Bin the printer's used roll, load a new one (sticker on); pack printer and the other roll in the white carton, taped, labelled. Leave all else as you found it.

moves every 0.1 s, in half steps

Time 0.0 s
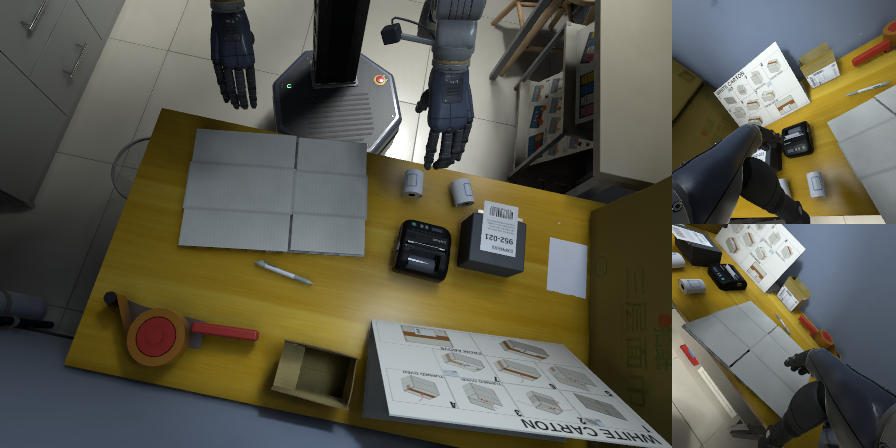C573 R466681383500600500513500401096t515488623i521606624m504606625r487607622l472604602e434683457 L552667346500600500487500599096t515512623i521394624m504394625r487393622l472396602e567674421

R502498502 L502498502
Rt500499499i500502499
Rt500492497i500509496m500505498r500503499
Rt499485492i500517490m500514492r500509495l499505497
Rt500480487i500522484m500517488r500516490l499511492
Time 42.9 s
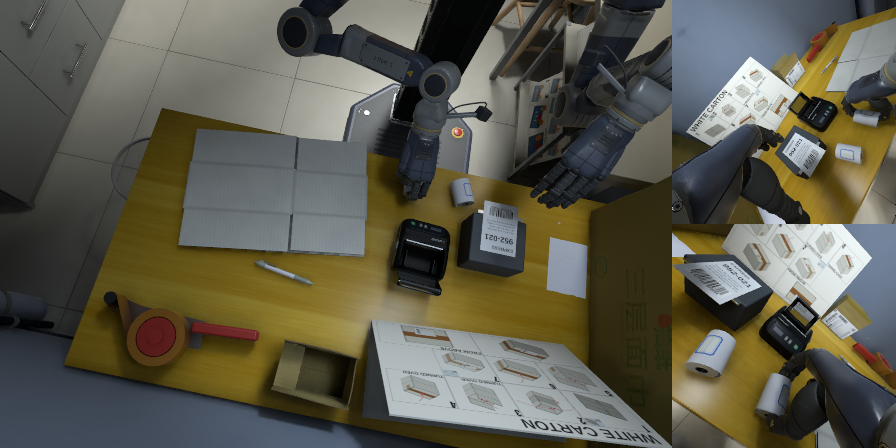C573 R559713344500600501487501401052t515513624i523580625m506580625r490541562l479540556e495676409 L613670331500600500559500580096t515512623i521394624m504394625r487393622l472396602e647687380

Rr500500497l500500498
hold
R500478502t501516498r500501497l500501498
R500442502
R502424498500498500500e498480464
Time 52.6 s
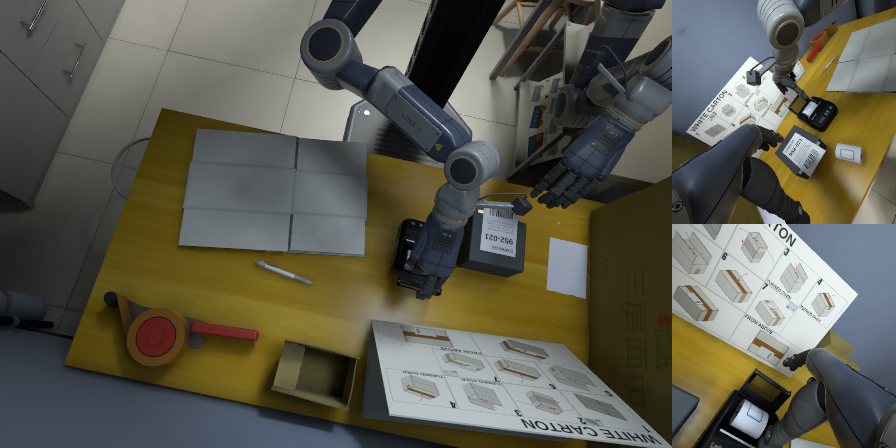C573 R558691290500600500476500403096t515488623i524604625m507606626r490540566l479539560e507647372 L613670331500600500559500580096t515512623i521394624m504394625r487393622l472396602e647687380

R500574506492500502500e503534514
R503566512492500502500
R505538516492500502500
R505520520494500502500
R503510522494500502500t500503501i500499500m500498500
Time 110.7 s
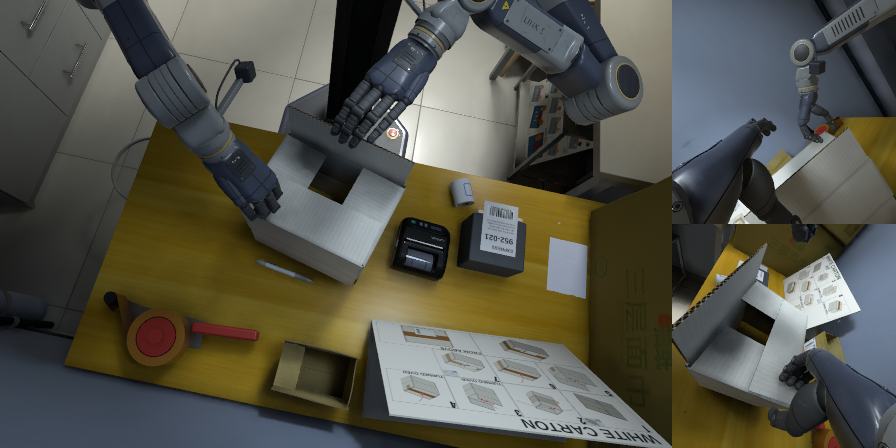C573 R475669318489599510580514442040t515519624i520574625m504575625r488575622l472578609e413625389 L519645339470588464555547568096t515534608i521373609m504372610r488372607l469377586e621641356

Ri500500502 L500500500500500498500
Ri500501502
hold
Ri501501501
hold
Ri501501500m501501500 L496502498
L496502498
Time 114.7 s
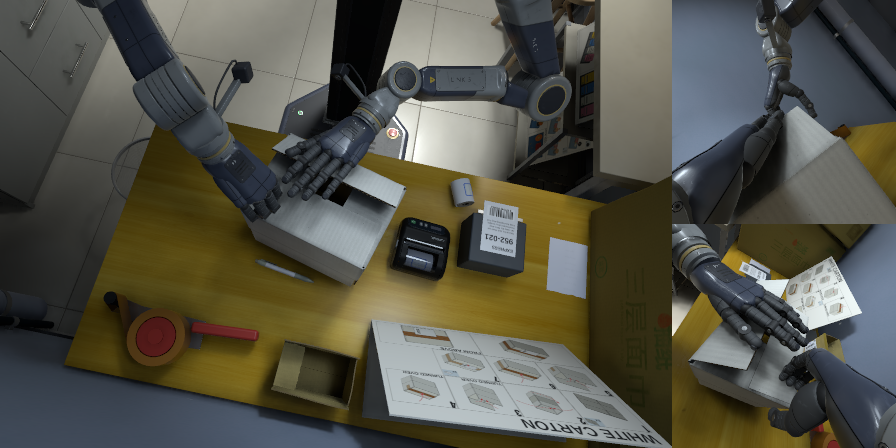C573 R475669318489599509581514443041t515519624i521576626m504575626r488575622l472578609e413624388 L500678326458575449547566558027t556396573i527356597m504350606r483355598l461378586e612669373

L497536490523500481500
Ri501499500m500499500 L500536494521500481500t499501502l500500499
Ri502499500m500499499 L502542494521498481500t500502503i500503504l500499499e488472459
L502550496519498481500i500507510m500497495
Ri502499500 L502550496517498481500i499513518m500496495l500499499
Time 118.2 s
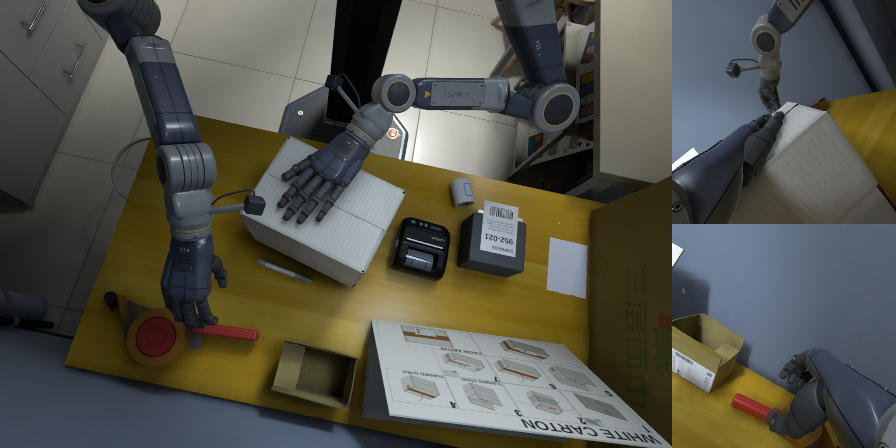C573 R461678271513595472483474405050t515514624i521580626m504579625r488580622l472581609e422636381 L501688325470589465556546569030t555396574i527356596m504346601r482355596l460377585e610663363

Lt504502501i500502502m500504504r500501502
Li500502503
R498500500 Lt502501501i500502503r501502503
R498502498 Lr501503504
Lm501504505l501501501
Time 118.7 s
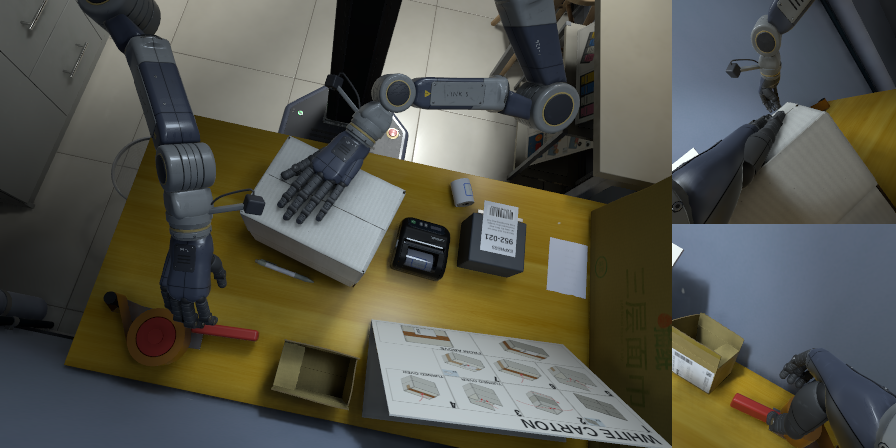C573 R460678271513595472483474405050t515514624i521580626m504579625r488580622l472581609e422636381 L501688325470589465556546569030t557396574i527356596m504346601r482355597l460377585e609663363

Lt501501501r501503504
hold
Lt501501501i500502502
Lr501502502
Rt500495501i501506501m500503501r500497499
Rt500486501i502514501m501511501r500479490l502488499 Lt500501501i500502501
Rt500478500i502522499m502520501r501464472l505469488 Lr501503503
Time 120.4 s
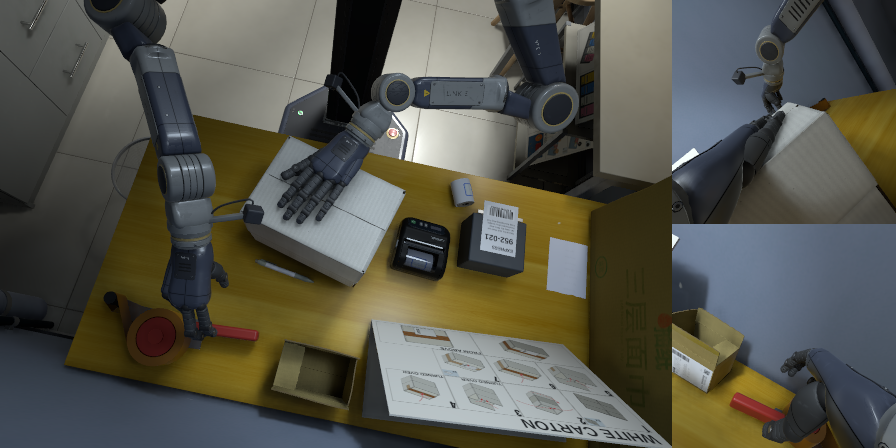C573 R460683268513595472483474405071t515503624i523589625m506591625r490540566l478539560e424638380 L501688325470589465556546569030t556396574i527356597m504347602r482355597l460377586e609663363

R497524488t500512500m500488500 Ll500500499
R497522488t500504500i500499500m500499500e513504489 Li500502501l501500500
R497522488t500509500i500498500m500497500r500500498l501500499e513502489 Ll500501501
R495524488t500503500i500498500m500496500r499500500l501500500e514504491 Lt500500501i500502502l500500499
R497524490t500504500i500496500m500496500
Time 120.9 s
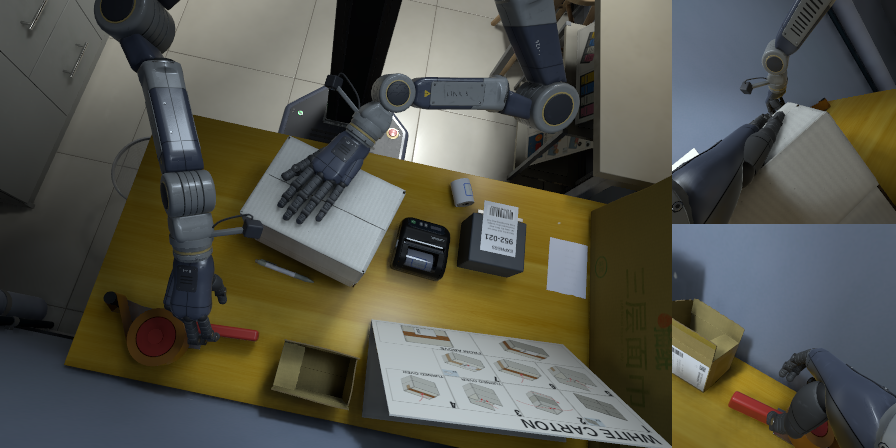C573 R459690265513595472483474405051t515515625i523580625m506581625r490540565l479539559e428639378 L501688325470589465556546569029t555396575i527357596m505347602r483355597l460378586e609663363

R497522488498500500500t500499500i500499500m500499500r500500501 Lt500500501i499501502
R495524488t500499500i500499500m500499500 Li499502503l500499498
R497520490 Lt501501500i500502502
R498510496 Lt499500501
Lt500501501l500499498
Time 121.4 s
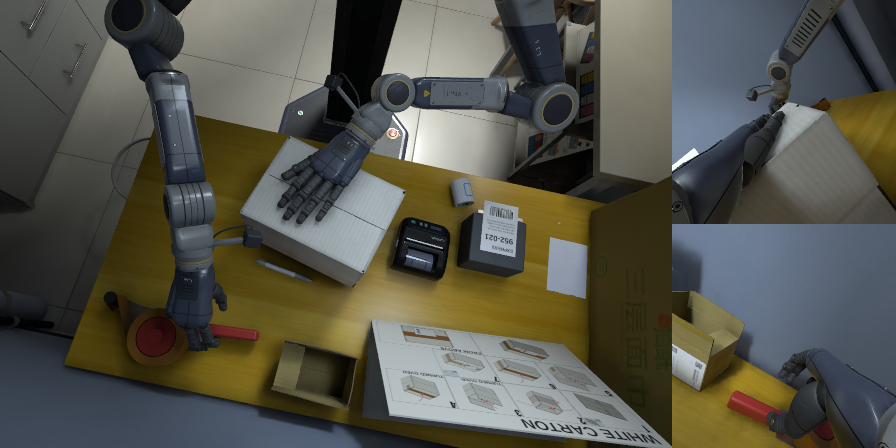C573 R458694262513595471483473405050t515514625i523579625m506580625r490540566l479539560e431641376 L501688325470589464556546569029t555396575i527357597m505347602r483355598l460378586e609663363

Ll500499497
Li500502503l500499497
R500516498t500502500i500499500 Lm501503504l500498496
R501552490t500508499i500496500m500496500r500500499l500500499 Lt501500500i499502502l499498495
R503578486498502500500t500502500i500499500m500499500r499500500l499500500 Lt500500501r500502503l499497494
R501576488498502502500t500509498i500495499m500495499r500500498l500500499 Lt501501500m501503503l499497493
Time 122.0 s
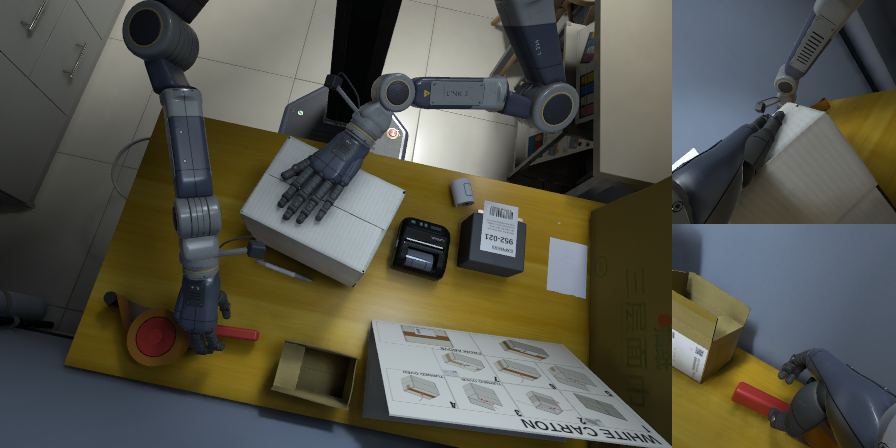C573 R459706260513595471482473405044t515518624i523577625m506577625r490540566l478539559e436645374 L501688325470589465556546569029t556396574i526357596m504346602r482355597l460376584e609663363

R500562494t500497500i500501500m500500501r500500501l500500501 Lm501502503l499497495
R500546498m500500501l501500500e531510488 Li500503503m501503503l500500499
R500532500t500495501m500502501r500500501e522506491 Lt501501501l501502503
R498514500e512504495 Lt504501501i499503504m500502502
R498504502e506502498 Li499502503m500504504l500502503
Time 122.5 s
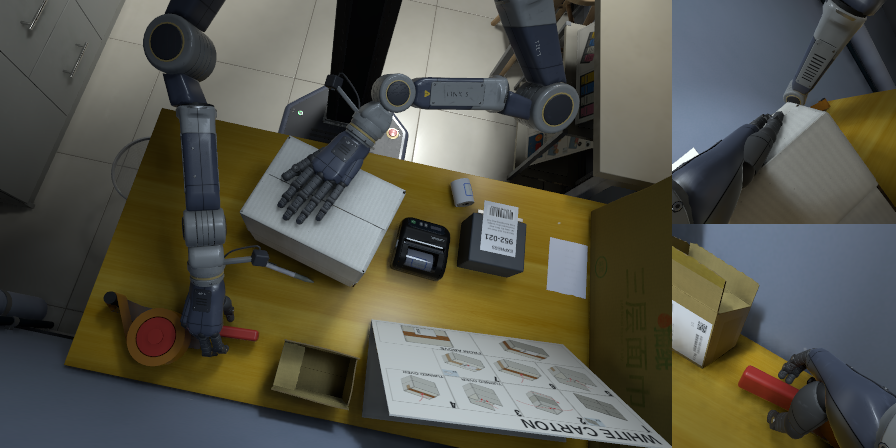C573 R459716259512595470483473405046t515516624i523577625m506578626r490540566l479539559e443649372 L501688325470589465556546569029t555396574i527357597m505346601r482355597l460376584e609663363

Lt502501501l500501502
Rt500506500i500495500m500494499 Lt501501501r501503503
Li500503503
Ri500495500m500494500
Rt500504500i500495500m500495500 Lr501502502
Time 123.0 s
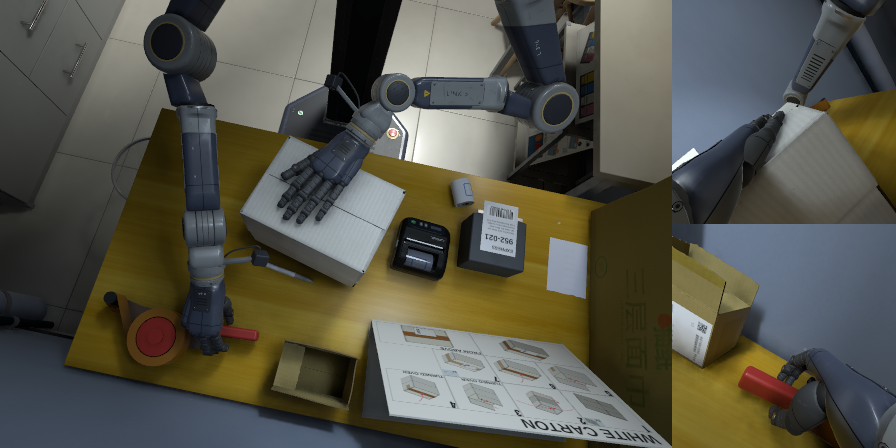C573 R459716259512595470483473405036t515521624i523573625m506572625r490540566l479539559e444648372 L501688325470589465556546569029t556396574i526357597m504347602r482355597l460377585e609663363

Rt500504500i500495500m500495500
Rt500504500i500495500m500495500
Rt500504500i500495500m500495500
Rt500504500i500495500m500495500 Li501502503
Rt500504500i500495500m500495500
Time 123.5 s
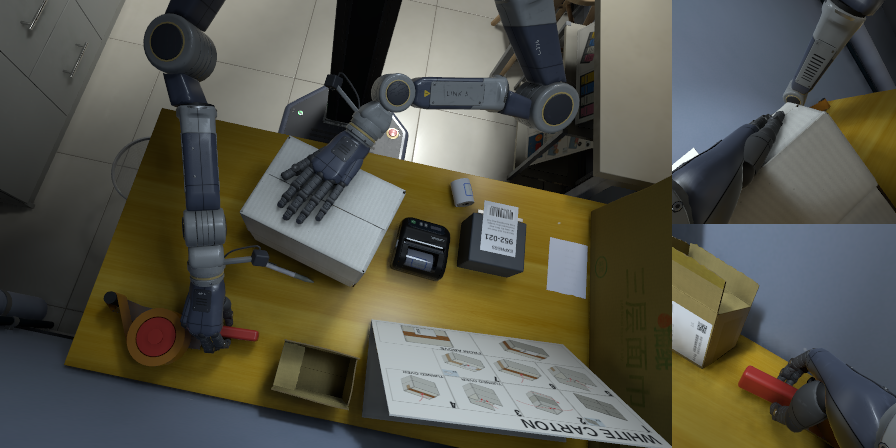C573 R459716259512595470483473405023t515526625i523565625m506564625r490540566l479539559e444648372 L501688325470589465556546569030t556396574i526357597m504347602r482355597l460377585e609663363

Rt500499500i500495500m500495500 Lr501503503
Ri500495500m500499500 Ll500500499
Rt500505499i500498499m500498499 Lt500501501i500503503l500501500
Rt501520495i499494498m499493497r500501498l500500498
Rt503532489i498489495m499487494r500500497
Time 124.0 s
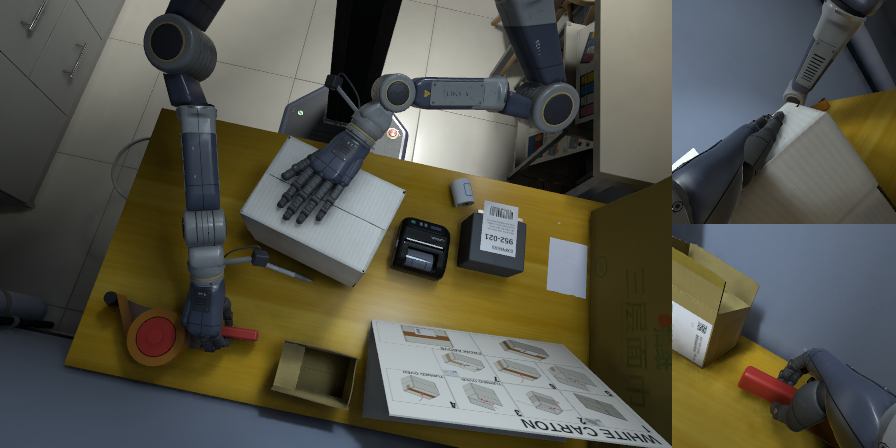C573 R459716259512595470483473405018t515528624i523562625m506562625r490540565l479539559e444648372 L501688325470589465556546569029t555396574i527357597m505347602r483355597l460378585e609663363

Rt504535486i498485494m499485493r500500497l501500497 Li500502502r501503504
Ri498483494m499483492r500500497
Rr500500497l501501497 Lt502501501r500503503l500499500
Rr500500497
Ri497483493r500500497l500500498 Lt501501500
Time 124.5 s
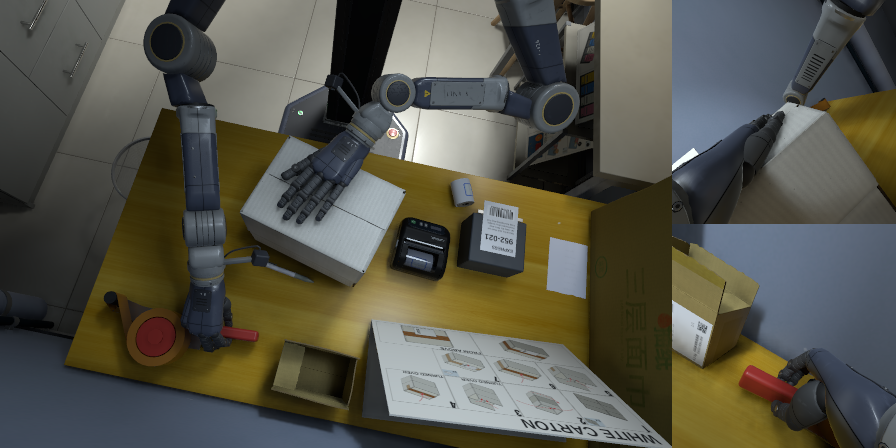C573 R459716259512595471483473405017t515530624i524562626m505562625r490540561l479540555e444648372 L501688325470589465556546569030t556396574i527357597m505347602r482355597l460377584e610663363

Rr500500497l500500498 Lt499500500l500501501
Lr501503504
Lt500500501
Rr500501498l500501498 Lt500500501
Lt499500501
Lt500501501
Rr499501499l500501499
Lt500501501
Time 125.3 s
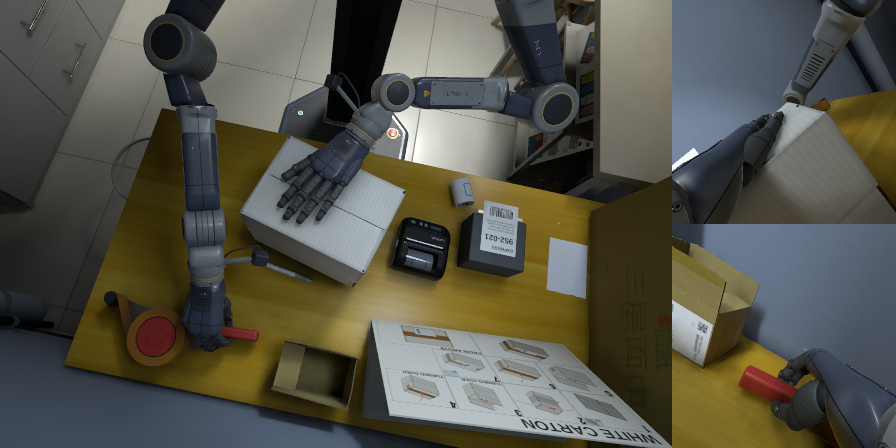C573 R459716259512595471483473405017t515530624i524561625m505561625r490541556l478541551e444648372 L501688325470589465556546569029t554396574i527357597m505347602r482355598l460377585e609663363

Lt498500501
Rr500502499
Lt497499500
Lt497499500
R500498502 Lt496499500m500503505r500503503
R502498502
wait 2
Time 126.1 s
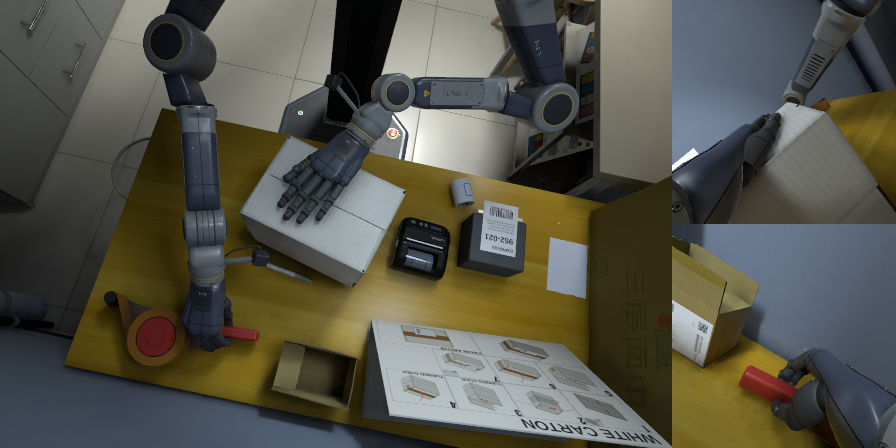C573 R459716259512595471483473405017t515530624i524561625m505562625r490543555l478542551e443648372 L501688325470589465556546569028t549394574i527357597m504346602r482355597l460377585e609663363

R492462502504500502500 Lm500505506
R482426505510498503500
R476410505512498507500 Lt500500501m500506506
R476412507515498511500e473444491 Lm501504504
R476414507517498515500e483438487 Lm501507507r501503503
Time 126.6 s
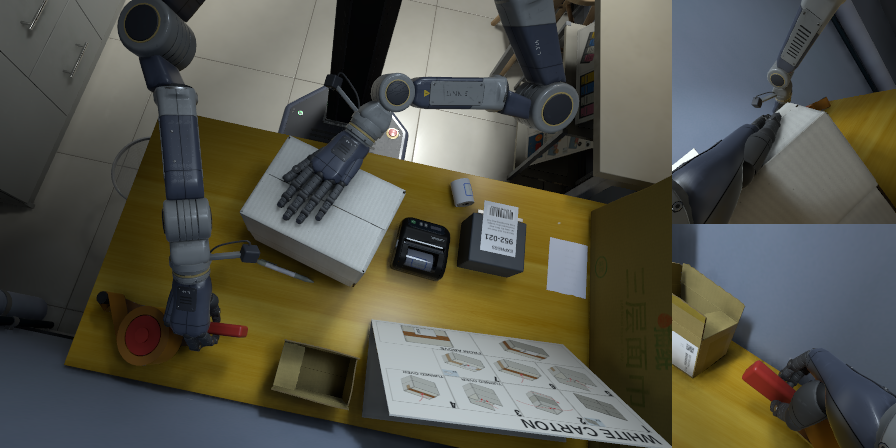C573 R455701260509597478485480403017t516530624i524561625m505562626r490543555l478542551e436639372 L500688325470589464556546569028t549394574i526357597m504347602r482355597l460377585e609663364

R474418507517500521500e493440484 Lm501504503
R474420505517500525500e505442482 Lt500501501m501503503
R472422506518502529500t501533486m500482490e517442475 Lr502503504
R468426506520502531500e527442474
R466430508520502533500 Lt502501500i501503503
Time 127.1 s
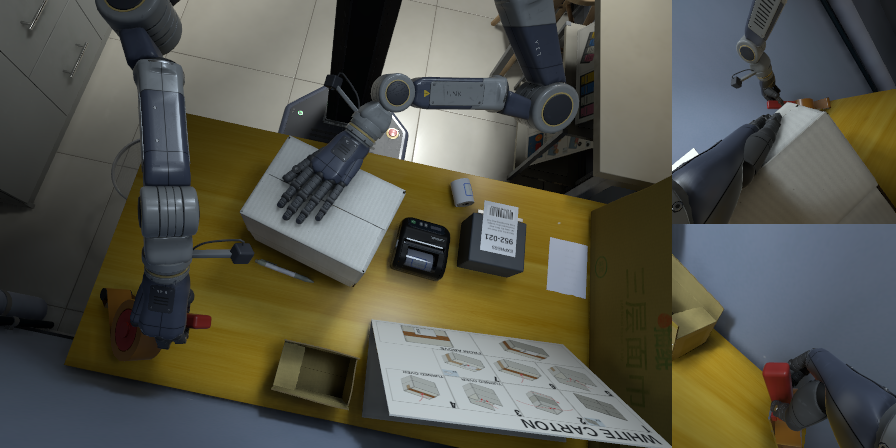C573 R446678263485599497487495401016t516530624i524560625m504562626r490543555l478542551e437623367 L501688325470589465556546569028t550395575i527356597m504346602r482355597l460377585e609663363

R468434510514502535500
R471440512508500536500 Lt501500500m501504504
R475444519504496532500
R485444527499492524500
R494440540492484508500e438466539 Lr501503503
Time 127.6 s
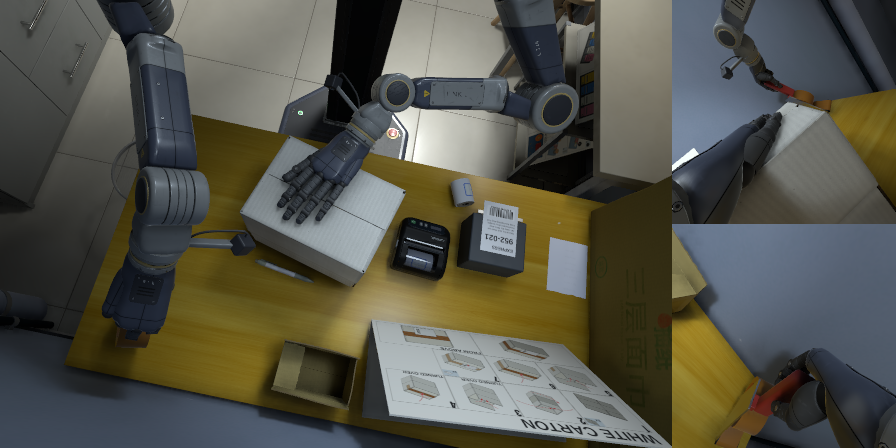C573 R438663266459591503489499401016t515530624i524560625m504562626r490543556l478542551e436613367 L501688325470589465556546569028t551395574i527357597m505347602r483355598l460377585e609663363

R507440552488474493500e415470563 Li500503503
R513440557485470487500e416480573 Lm500504505
R517438559485468485500e426488574 Li500503504
R521436559485468485500e436494574
R519436557483470485500m501481489e446500571 Li500503504
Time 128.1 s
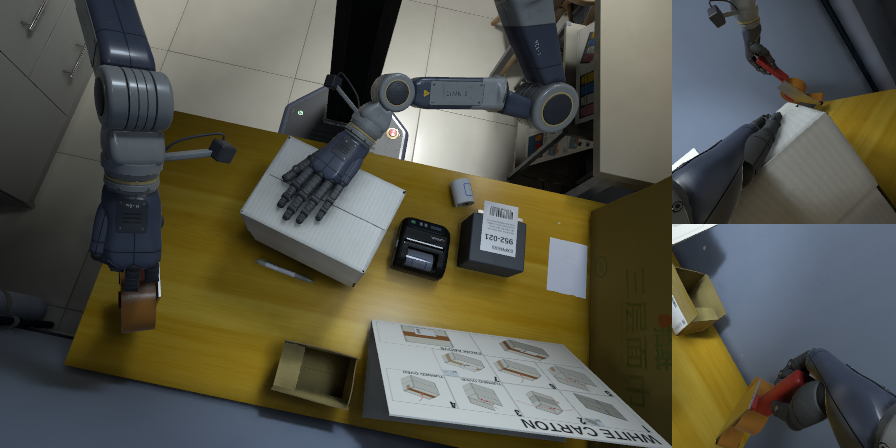C573 R441646282470593480517485403016t515530624i524560625m504562626r490543556l478542551e415607386 L500688325470589464556546569028t551395574i527357597m504347602r482355597l460377585e609663364

R519438557483470485500e454510569 Lt500501501
R519438557485468485500e460514568 Li500503503
R517436555485468485500e467518562
R517436555483468483500e473526558
R517436555483468483500e477536555 Lt501500500
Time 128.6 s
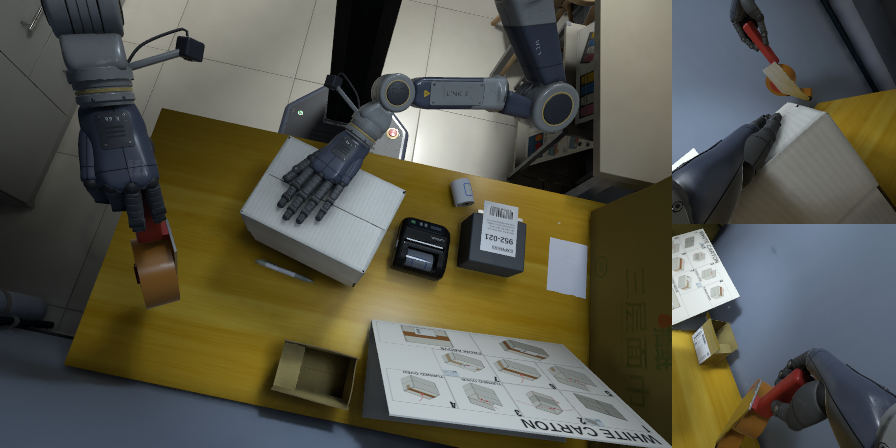C573 R447630296491592461540468414016t515530624i524560625m502561626r490543555l478542551e404611404 L501688325470589465556546569028t550395575i527357597m504347602r483355597l460377585e609663364

R517436555483470483500t501533486i497484494m503481489e484538543
R517436555483470483500e488542541 Li500502503m500504504r500503503
R517438555483468483500e494548530
R517436555483468483500t500532486m504480488e497546522
R517438555483468483500e501544512 Li500504504m501504504
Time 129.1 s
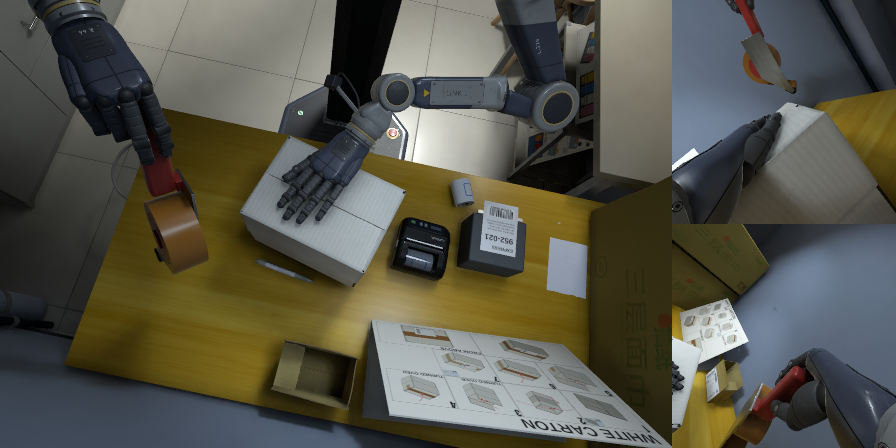C573 R452614311517585450556450434016t515530624i523561625m502561626r490543555l478542551e401622414 L500688325470589465556546569028t550395574i527356597m504347602r482355597l460377585e609663364

R517436553481468483500m503481489e504538504 Li500505505r501503504
R517436553481468483500m497485492 Li500504504
R517436551483470481500m495487493 Li500502502
R521442549485470481500
R536454536487474485500t505533487i498486494m497483491 Lr501503503
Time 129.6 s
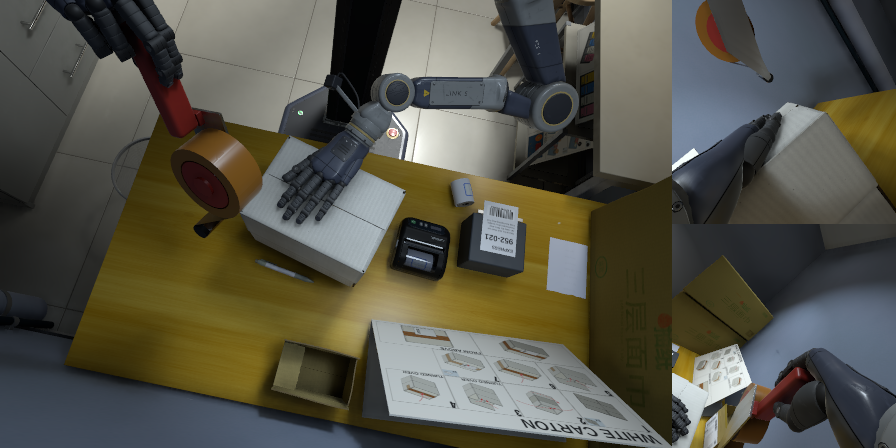C573 R458598326543573447564434460016t511530624i523559625m507563626r490543556l478542551e402630414 L500688325470589464556546569028t550395574i527356597m504347602r482355598l460377585e609663363

R553470521489482491500t506532487m498481490e507508480 Lm501504505r501502503
R576486504496490494500e505496478
R592500491500496498500e505486474
R597506485e508482466 Lr501502502
R597506483498500500500t506533487i497485494m497482491e510478461 Li501503503r501502502
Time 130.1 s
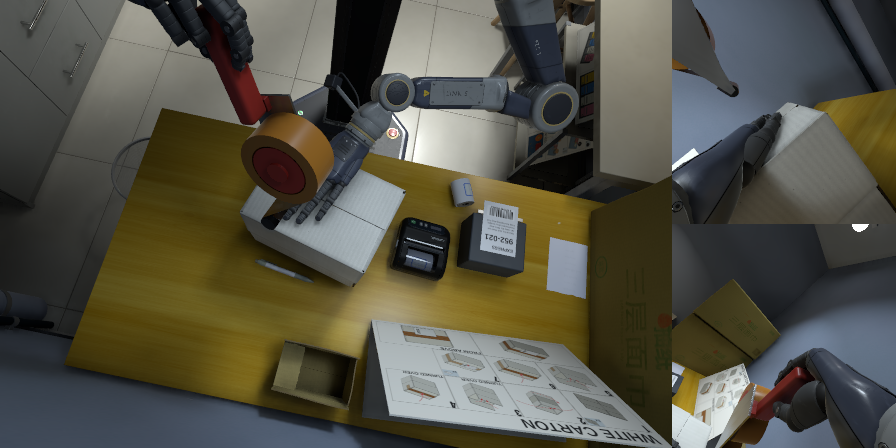C573 R480595326550571450565431468016t512529624i524559625m508562626r490543556l478542551e404627407 L500688325470589464556546569028t550394574i527356597m504346602r482355598l460377585e609663363

R597506485498500500500e512472459 Lr501503503
R597506485500500500500e514464457 Lm501504504r501502502
R597506485t507533487m499481490e519458453
R597506485498500500500e523454451 Lt501501501r501502501
R597510485500500506500e531436448 Lr501502501
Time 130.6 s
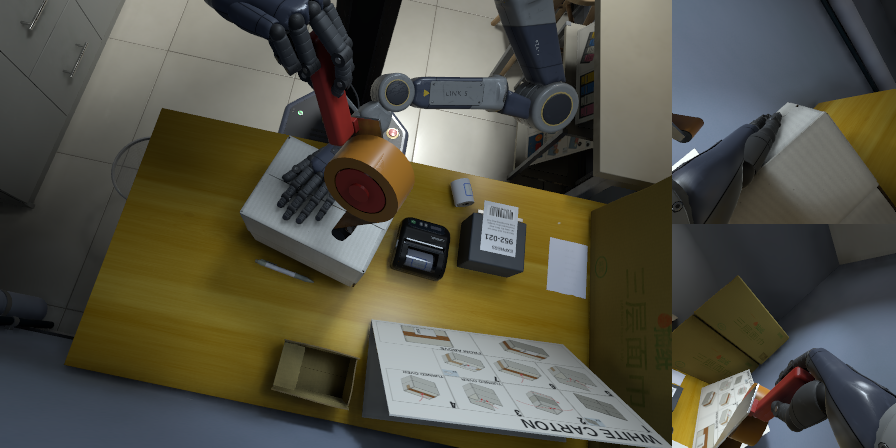C573 R506598322548573451567433467016t515529624i522560625m507561626r490543555l478542551e409616394 L500688325470588464556547569028t551395574i527357597m505347602r483356598l460377585e609663363

R597514485501502512500 Li500502502r501502500
R597518485501504518500t503533486m498484491
R597520485503504524500e569406444 Lr500501499
R597520485504506528500e585426437 Li500502503r500502500
R597520485502506528500e596468427 Lr500499498
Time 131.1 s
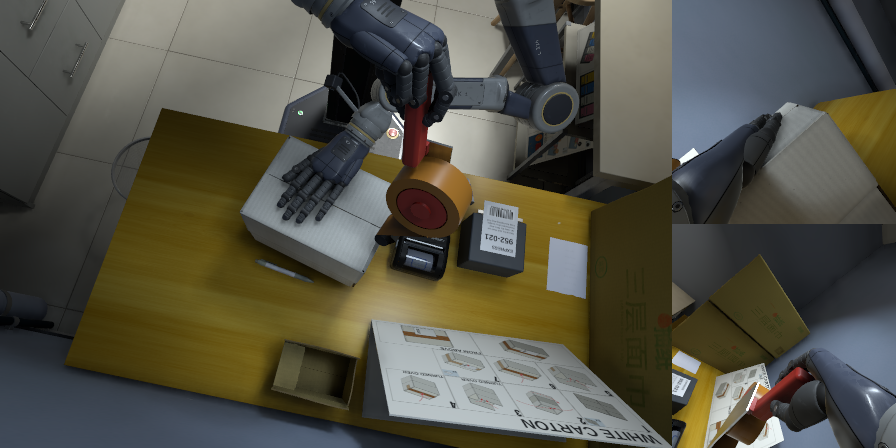C573 R533605318531583454578450462016t516529624i522560625m507561625r490543555l478542551e426593378 L501688325470589465556546569028t551395575i527356596m505347602r483355596l460377585e609663363

R597522483504506528500e608488426 Lr500498497
R593524483504506528500e617498433 Lr499498497
R577528484506504528500e608498452 Li500502502r499500501
R559536485507504526500e592492469 Lt501500500r499500502
R541546486509502524500t501532487e575496480 Lr500500502
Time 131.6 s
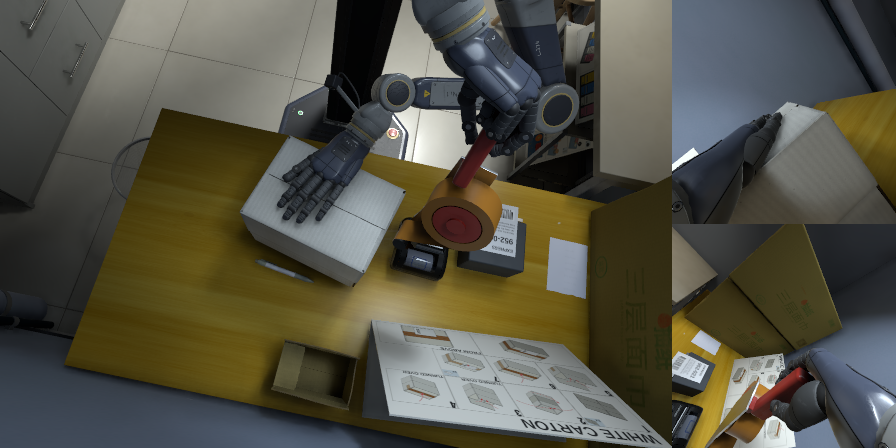C573 R555614314506591459587475457016t517529624i522561625m507561625r490543555l478542551e455591363 L501688325470589465556546569029t551395574i527356596m505346601r482354595l460377585e609663363

R527554484511500521500e559506485 Li500503503m500504505r500501503
R517558483511500521500 Lt499500500
R513552485511500521500
R508532494
R500508500500500504500 Lt501501501m500504504
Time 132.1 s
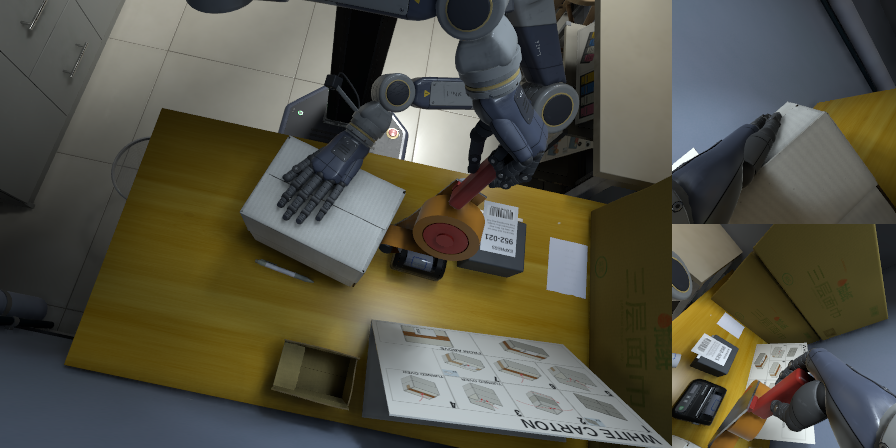C573 R561628311489595470589496456016t516529624i522561625m507561626r490543555l478542551e469594360 L501688325470589465556546569028t550394574i527356596m504346602r482354597l460377585e609663363

Lt501501501
hold
R498496502 Li499503504m500504505
hold
hold
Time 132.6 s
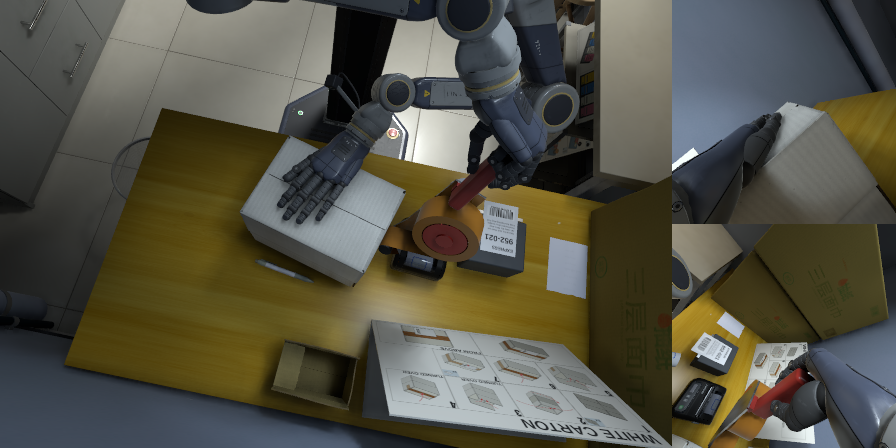C573 R560628311489595469589496456016t516529624i522560625m507561625r490543555l478542551e469594360 L501688325470589465556546569028t550395574i527356597m504346602r482354597l460377585e609663363

R496496502 Lr501502501
Li500503503
Lm500505505r500501500
Lr500502501
Lm500504504
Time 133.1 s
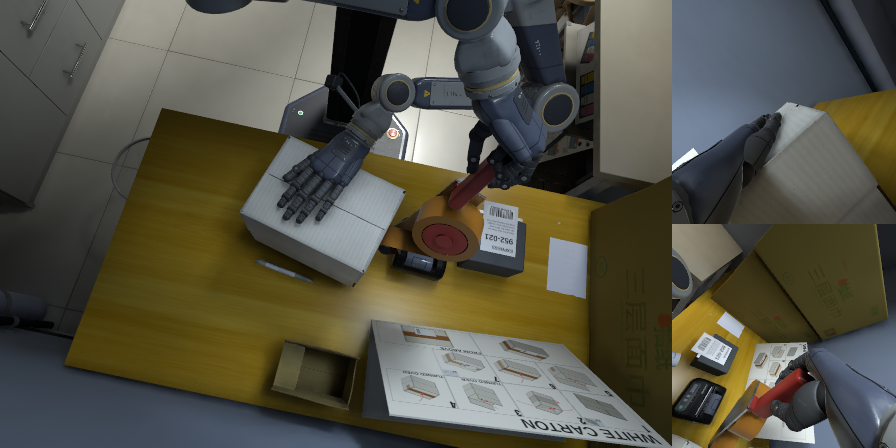C573 R560628311489595469589496456016t516529624i522560625m507561625r490543555l478542551e469594360 L501688325470589465556546569028t550395574i527356597m504346602r483355596l460377585e609663363

R482494497504500500500t500532487m498483490
R451490489514498497500
R429488482520498495500 Lr500501502
R423488480524498493500e460514502
R441490485520500499500t501534486i499487495e480504503 Lm500505504r500502503
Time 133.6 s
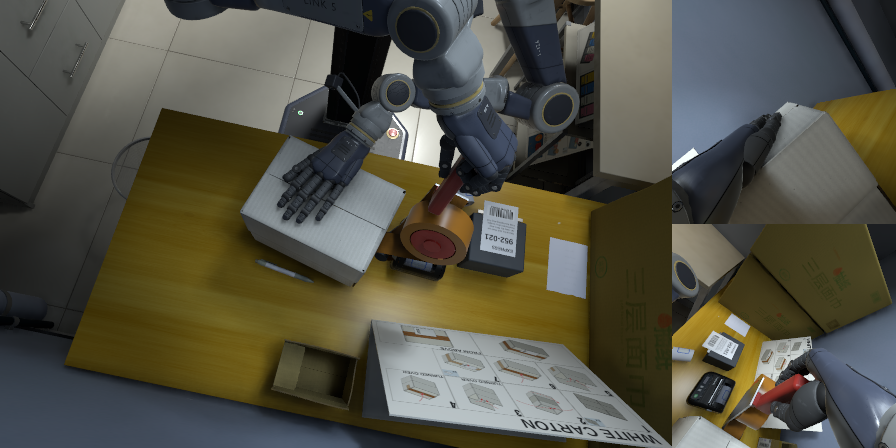C573 R548626307493598483590498457016t515528625i522559624m505559623r490543555l478542551e461597360 L501688325470589465556546569028t550395574i527356597m504346602r483355596l460377585e609663363

R468492494515500509500e508494502
R488494501511500515500e530486498
R494496502509502518500t501536485m501487494e534482500 Lm500503504r500502503
R492496502509502518500 Li499503504m500502503
R488496503509502518500 Lm500503504
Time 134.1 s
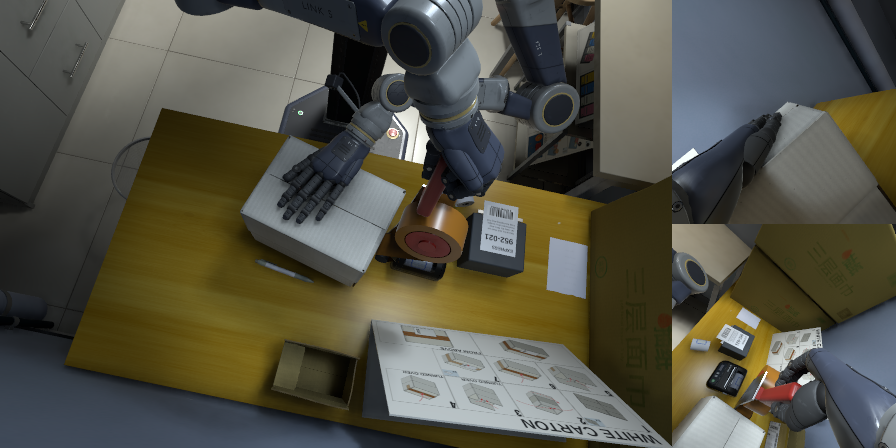C573 R543625307484598493590512457016t514528625i523559624m507561624r490543555l478542551e466594360 L501688325470589465556546569028t551395574i527356597m504346601r483355597l460377585e609663363

R488496503507500516500 Lm500505506r500501502
Rt503533486i498485494
Li500504504
R492498502502502506500 Lr499501501l501501501
Rt505532487m497482492 Ll500500501
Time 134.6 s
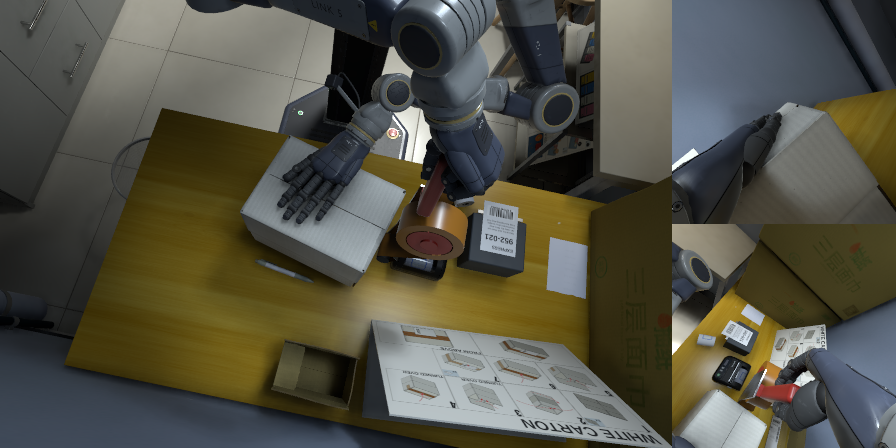C573 R543625307480598495589516458017t513530624i524561625m509563624r490543555l478542551e468594360 L501688325470589465556546569028t551395574i527357597m504347602r482355597l460377585e609663363

Li499503503
R492498504 Lt501500500
R488498505 Lr500501500l500500499
R486496507 Ll500502502
R486496507 Li500503503r500502502l500501501
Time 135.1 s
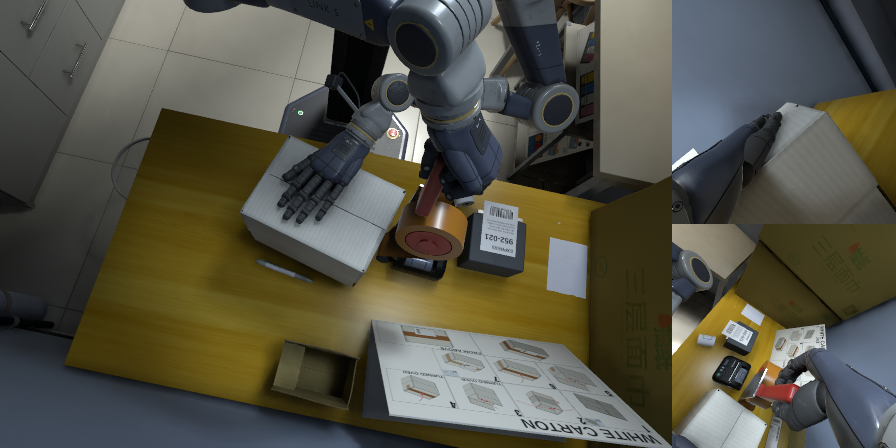C573 R542625307480598495589516458017t513530624i524561625m509563624r490543555l478542551e467594360 L501688325470589465556546569028t551395574i526357597m504347602r482355597l460377585e609663363

R486494507t506532487i497483494m497481492 Lr500502503l500500499
R486494507 Lr500503503l500500499
R486496507 Lm501505505r500502502
Lr500502502
Li500503504r500502503l500500501
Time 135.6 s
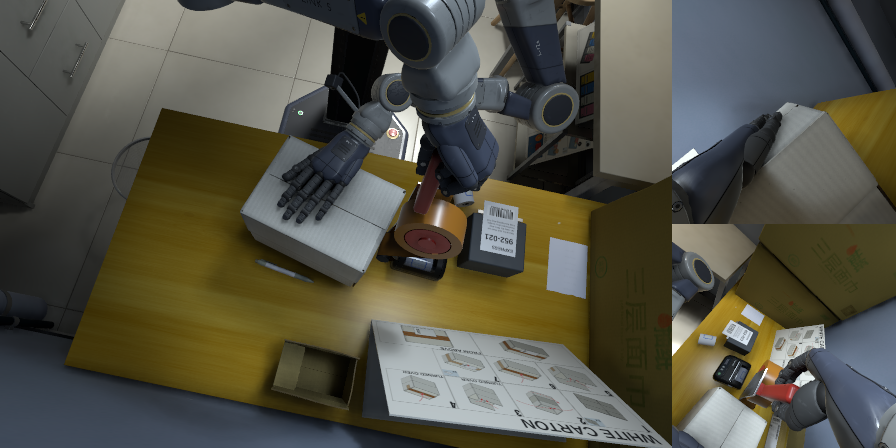C573 R541624307481598495589515458017t514530624i524562625m509564625r490543555l478542551e465593360 L501688325470589465556546569028t551395574i526357597m504347602r482355597l460377585e609663363

hold
hold
R490498505t507532487i497482493
R488498507 Li500503503m501504505
R486496507 Lt500501501
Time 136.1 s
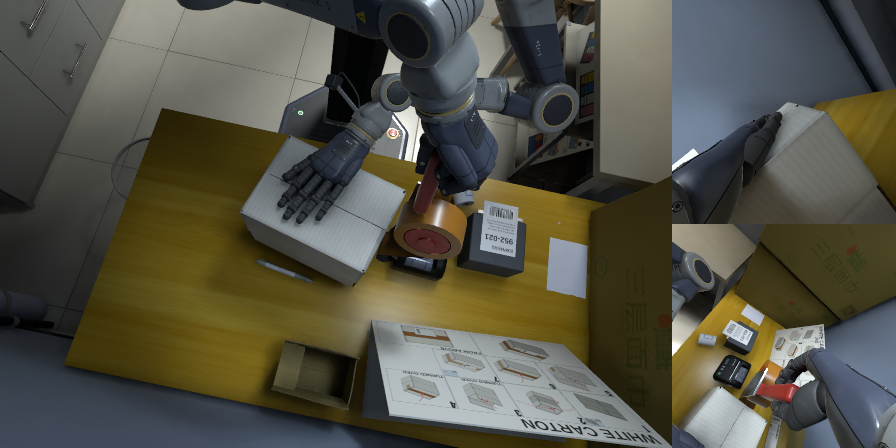C573 R540623308481598494589515458018t515530624i523562625m509564625r490543555l478542551e465593360 L501688325470589464556546569028t551395574i527356597m504347602r482355597l460377585e609663363

R484496507
R484498507 Lr501502502
R484498507 Li500503503l500500499
hold
Rt506531487m496479491 Lm500504504
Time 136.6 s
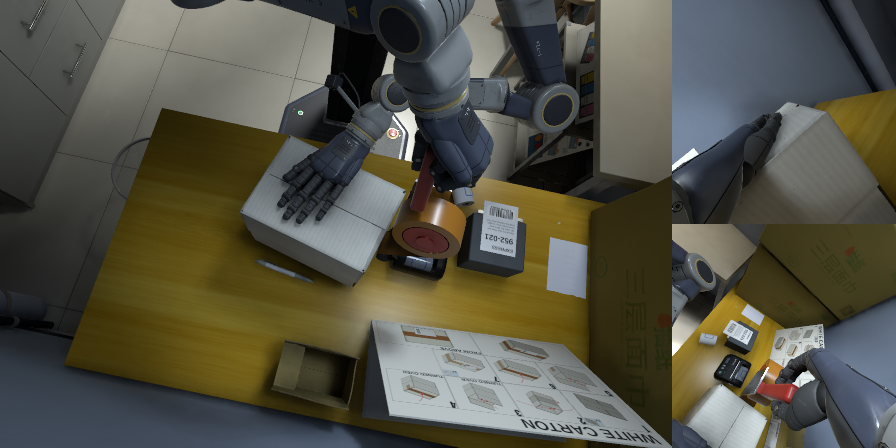C573 R539623308481598494590515458018t516531624i523563626m509564625r490543555l478542551e463593361 L501688325470589465556546569028t551395574i527357597m505347602r483355597l460377585e609663363

Ll500500501
Lr500502502l500500501
R492500504
R490498507 Lt501500500r499503503
R488498507 Ll500499499
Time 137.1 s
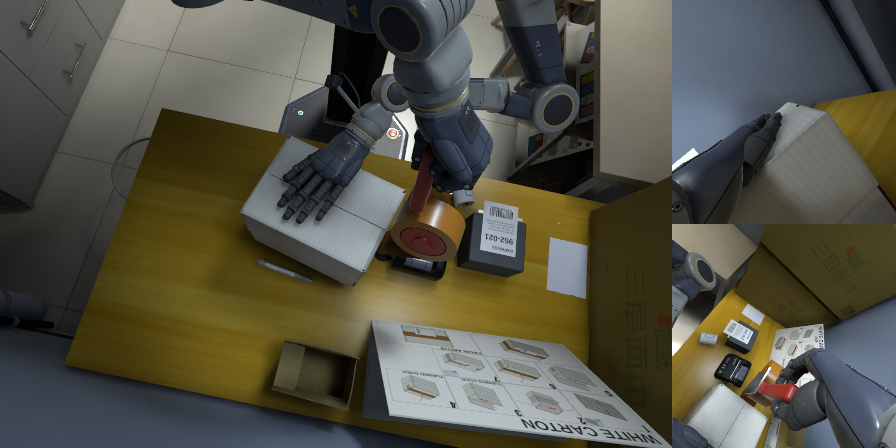C573 R539622308481598494589515458018t516531624i523564626m506564625r490543555l478542551e463593361 L501688325470589465556546569028t551395574i527357597m505347602r483355597l460377585e609663363

R486498507
R484498507 Li499503504l500501500
R484496507 Ll500500499
R484498507t503530487i498479492 Lm500504505l500501500
R486500507
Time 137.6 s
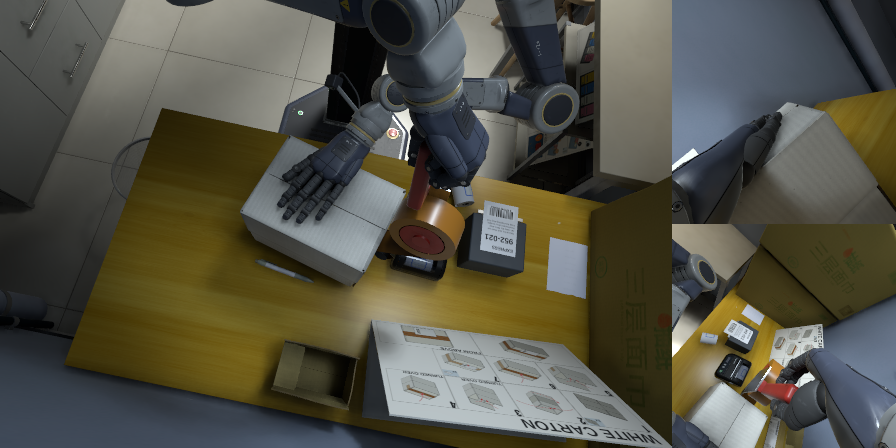C573 R537621309482598494590514458018t517531624i523564626m506564625r490543555l478542551e461593361 L501688325470589465556546569028t551395574i527356597m504347602r482355597l460377584e609663363

Li500503503
Lm500504504l500500501
Lm500503503
R490500505
R490490503 Lm500504504
